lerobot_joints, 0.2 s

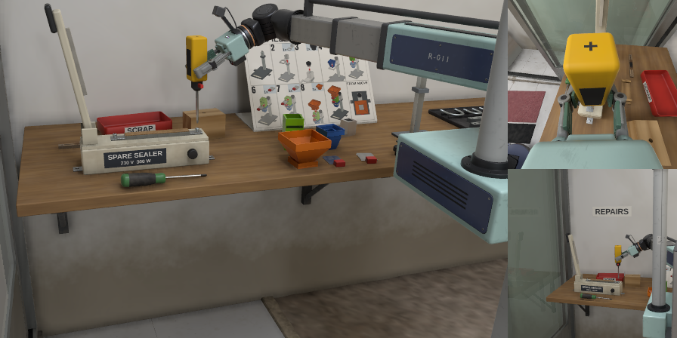R joints -26 91 114 114 61 -76 98, 637 495 994, -15 87 -47, 99 17 0, 41. Torso joints 605. Base. Camera -733 817 1296, 88 -31 -37, -32 -95 3
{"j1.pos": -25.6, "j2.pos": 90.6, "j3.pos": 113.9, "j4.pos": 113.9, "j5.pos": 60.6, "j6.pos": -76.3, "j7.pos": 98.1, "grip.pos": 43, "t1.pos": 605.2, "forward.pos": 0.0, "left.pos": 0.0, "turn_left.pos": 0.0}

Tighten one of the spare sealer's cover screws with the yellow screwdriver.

{"j1.pos": -26.3, "j2.pos": 90.3, "j3.pos": 109.9, "j4.pos": 109.9, "j5.pos": 60.8, "j6.pos": -75.9, "j7.pos": 98.0, "grip.pos": 33, "t1.pos": 605.3, "forward.pos": -0.1, "left.pos": 0.0, "turn_left.pos": 0.0}
